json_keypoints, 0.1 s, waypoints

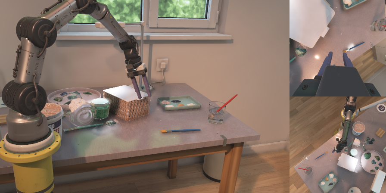R 507 -118 148, 15 -29 -94, 20 -93 32, 35. Camera -459 -617 541, 83 43 -34, 47 -88 4
{"arm": {"points": [488.6, -83.6, 261.0, 501.6, -92.9, 138.9, 512.8, -143.8, 156.4]}}

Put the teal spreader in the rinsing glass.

{"arm": {"points": [478.5, -54.2, 254.2, 482.1, -45.7, 131.4, 481.7, -100.0, 140.0]}}
